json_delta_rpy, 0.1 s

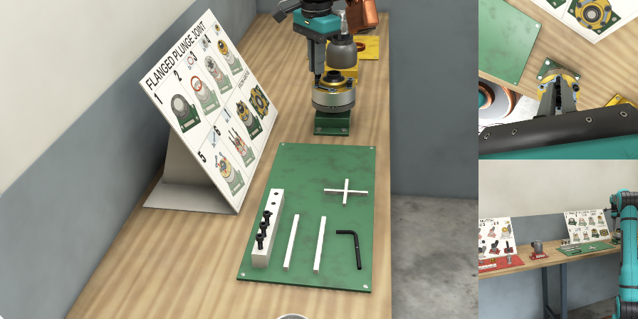R 647 -489 950, 0 0 -100, 58 -81 0, 11. Camera 654 687 1427, 13 -85 -51, -99 -11 -8

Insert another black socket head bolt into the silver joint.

{"arm": {"position": {"x": -0.2, "y": 0.1, "z": -5.0}, "grip": 0.00}}
